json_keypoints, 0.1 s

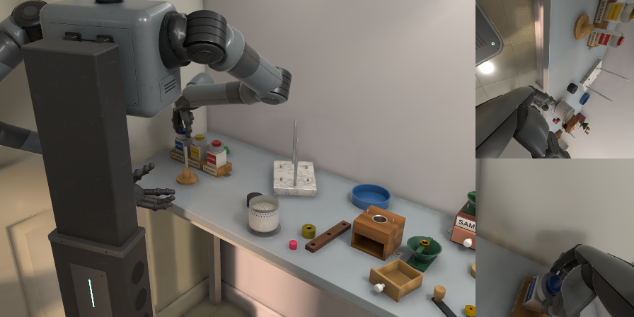R 517 63 106, -1 0 -100, 58 81 0, 43, tips 16 16 123, 26 76 125, 6 75 124, -14 43 56. L 100 -67 143, 20 -91 35, -35 27 90, 96, tips 17 13 122, 29 -106 123, 6 -107 125, -18 -107 121. Base. Camera -967 -680 818, 84 30 -45, 34 -94 0
{"right": {"points": [518.2, 62.1, 226.3, 499.2, 37.0, 106.3, 535.7, 88.0, 106.3], "thumb": [15.7, 16.4, 123.4], "index": [26.2, 76.3, 124.7], "middle": [5.6, 74.9, 124.5], "ring": [-13.6, 42.9, 56.3]}, "left": {"points": [75.4, 42.5, 100.7, 79.2, -51.6, 195.0, 119.9, -82.8, 90.9], "thumb": [16.9, 12.7, 121.9], "index": [29.1, -106.0, 123.5], "middle": [5.6, -106.9, 124.6], "ring": [-18.0, -107.0, 121.0]}, "base": [0.0, 0.0, 0.000]}

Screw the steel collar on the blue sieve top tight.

{"right": {"points": [520.0, 61.6, 232.7, 502.4, 34.7, 112.7, 536.2, 89.3, 112.6], "thumb": [15.8, 16.2, 123.4], "index": [26.2, 77.0, 124.8], "middle": [5.6, 76.5, 124.4], "ring": [-13.5, 42.3, 56.3]}, "left": {"points": [75.4, 42.5, 100.8, 79.2, -51.6, 195.1, 119.9, -82.8, 91.0]}}
